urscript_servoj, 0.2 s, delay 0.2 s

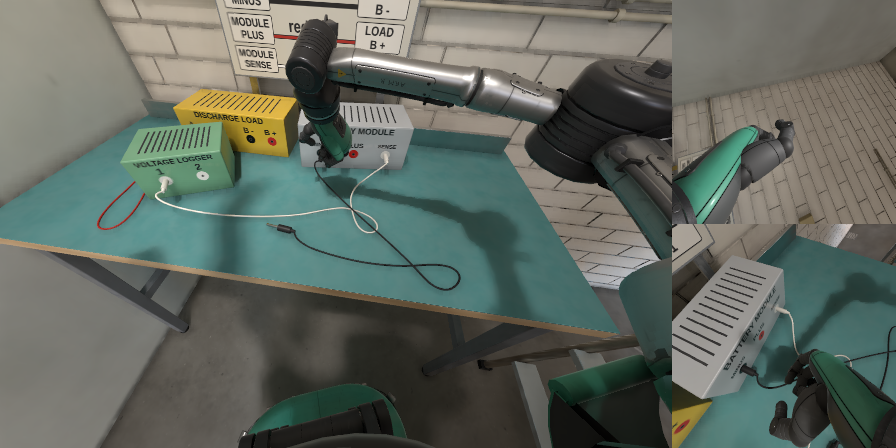R joints 106 29 -90 92 -109 94 -6, 607 -78 124, 52 39 -76, -9 -86 -51, 15, tips 17 26 106, 17 68 108, 6 44 74, -10 41 66, -22 39 59. L joints 113 22 -10 117 30 -96 133, 332 164 746, 50 -70 51, -80 -60 -3, 0, tips 52 -88 73, 17 -80 125, 4 -87 125, -13 -88 121, -28 -92 108. Torso joints 205. Base. Head -12 40. Camera 157 -17 399, 63 -16 -76, -20 -98 4
servoj([1.8548, 0.5131, -1.5697, 1.6099, -1.9008, 1.6333, -0.1128]) # right
rq_move(216) # right
set_thumb([0.017, 0.026, 0.106]) # right
set_index([0.017, 0.068, 0.108]) # right
set_middle([0.006, 0.044, 0.074]) # right
set_ring([-0.010, 0.041, 0.066]) # right
set_little([-0.022, 0.039, 0.059]) # right
servoj([1.9763, 0.3782, -0.1658, 2.0479, 0.5238, -1.6829, 2.3276]) # left
rq_move(255) # left
set_thumb([0.052, -0.088, 0.073]) # left
set_index([0.017, -0.080, 0.125]) # left
set_middle([0.004, -0.087, 0.125]) # left
set_ring([-0.013, -0.088, 0.121]) # left
set_little([-0.028, -0.092, 0.108]) # left
set_torso([0.205])
set_base([0.000, 0.000, 0.0000])
set_head([-0.2071, 0.6925])

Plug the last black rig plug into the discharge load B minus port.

servoj([1.9127, 0.4885, -1.7471, 1.9678, -2.2008, 1.6846, -0.0895]) # right
rq_move(215) # right
set_little([-0.021, 0.039, 0.059]) # right
servoj([1.9772, 0.3780, -0.1665, 2.0475, 0.5235, -1.6835, 2.3277]) # left
set_thumb([0.053, -0.088, 0.073]) # left
set_little([-0.028, -0.093, 0.108]) # left
set_base([0.000, 0.000, -0.0001])
